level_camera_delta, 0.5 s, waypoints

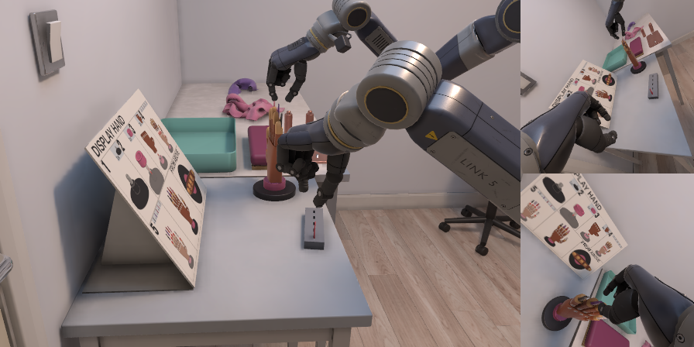R 51 237 1036, -13 96 26, -99 -11 -7, 7, tips 15 31 124, 16 62 126, 6 43 74, -10 40 66, -21 39 59. L 74 271 590, -10 98 17, 49 20 -85, 11, tips 15 -28 124, 15 -66 126, 6 -44 74, -10 -40 66, -21 -39 59. Base. Camera 494, 0 38 92, 100 0 0

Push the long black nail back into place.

R502508483508491500499t500500500i500500500m500500499r500500500l501500500 L500500500500500500499t500500500i500500500m500500499l500500500 B500500500
